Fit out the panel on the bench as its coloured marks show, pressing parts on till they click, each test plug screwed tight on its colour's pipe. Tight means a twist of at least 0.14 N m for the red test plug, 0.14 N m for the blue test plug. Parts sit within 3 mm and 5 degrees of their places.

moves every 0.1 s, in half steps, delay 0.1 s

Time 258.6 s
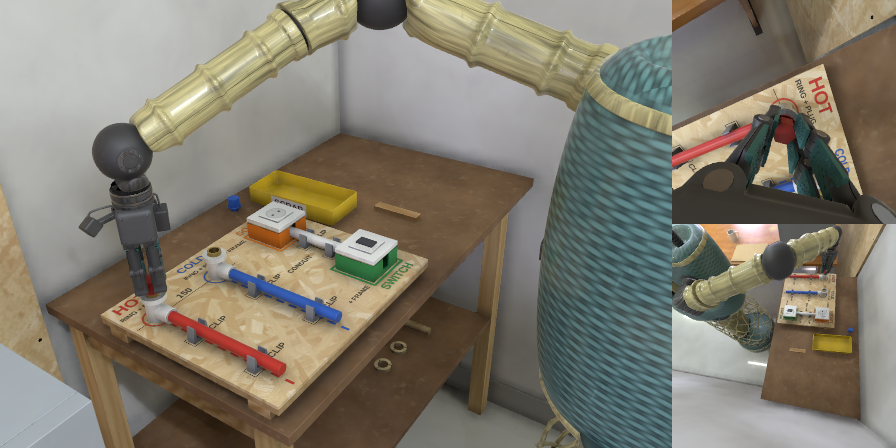C530 R419651477499600498494502600021e517547529

R500504500502608499500e497468465
R500502500502608499500
R500502500500606500500e497470465
R500502500500608500500
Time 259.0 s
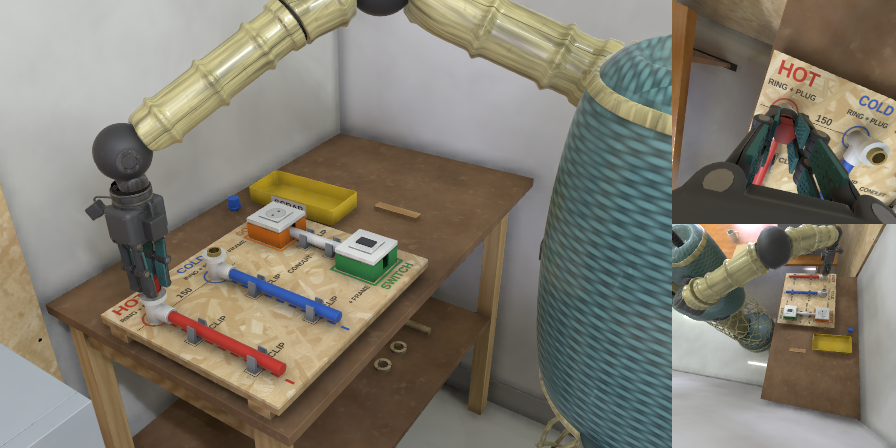C530 R419651477500600499567501574021e517540521

R500502500500606500500e498470460
R500502500500606500500
R500502500500608500500e499472454
R500500500500594500500
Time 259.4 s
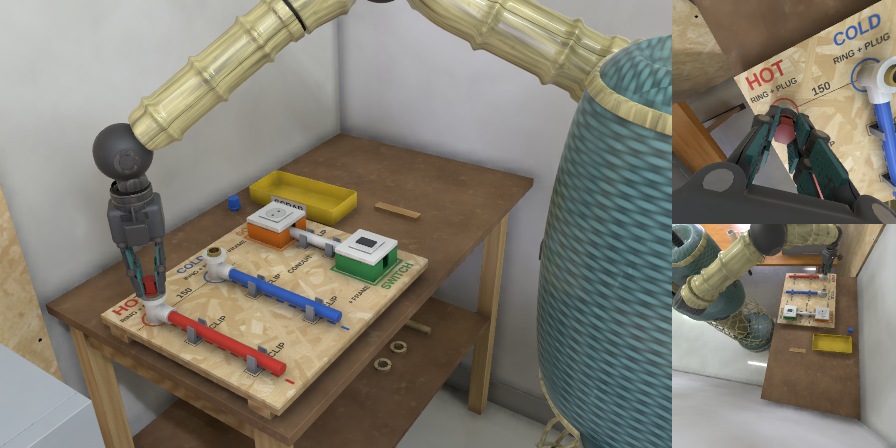C530 R419652477500600499600500503021e517533512

R500500500500568500500
R500500500500548500500
R500500500500534500500
R500500500500524500500
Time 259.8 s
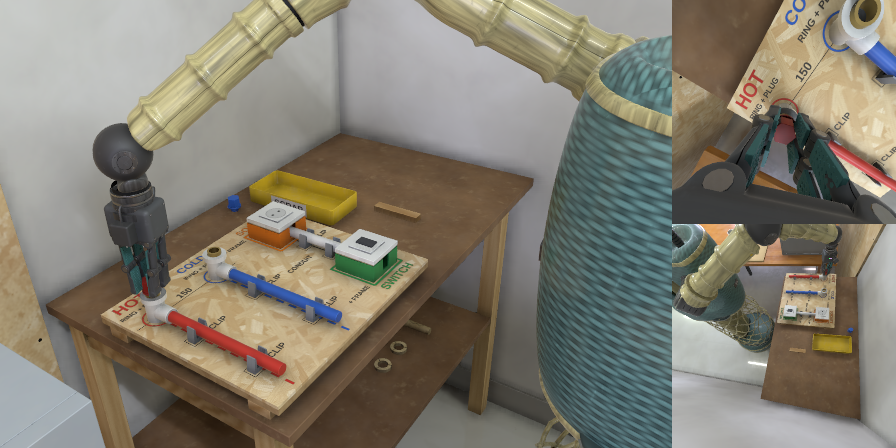C530 R419652477500600499594500465021e517530506

R500500500500518500500
R500500500500514500500
hold
hold
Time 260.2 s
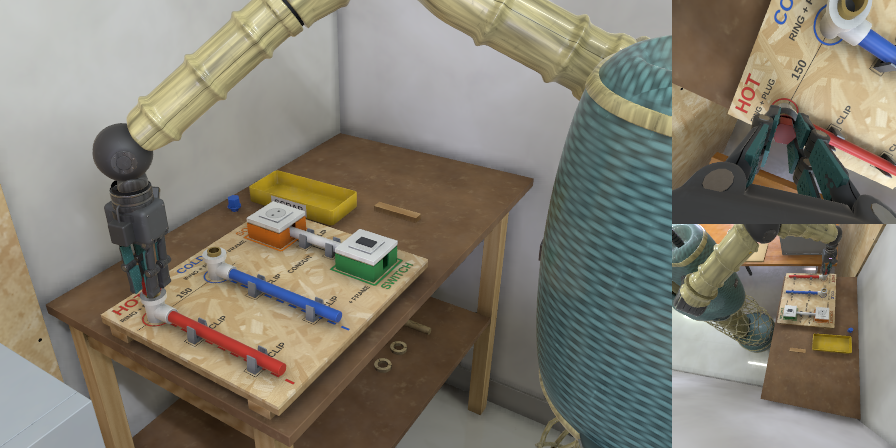C530 R419652477500600499591500459021e517530505

hold
R500500500500506500517
hold
hold
hold
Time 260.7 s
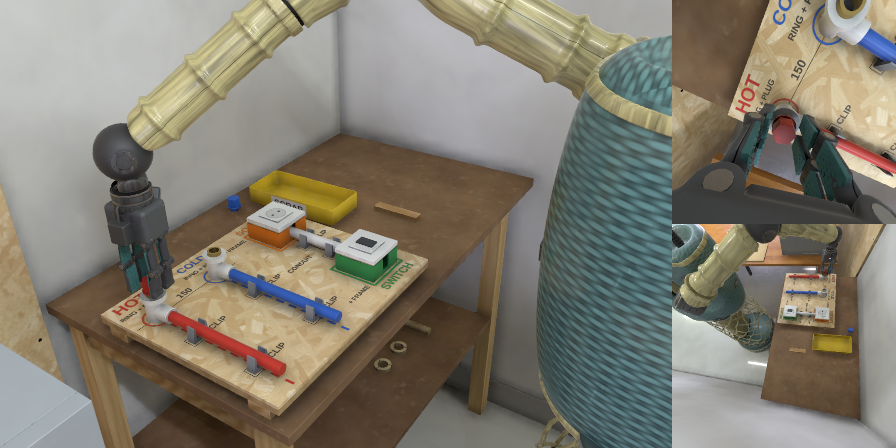C530 R419652478500600499591500457039e517530505

R500488500e503496508
R502468503500500500500
R505448521500494500500
R508434546500486500500
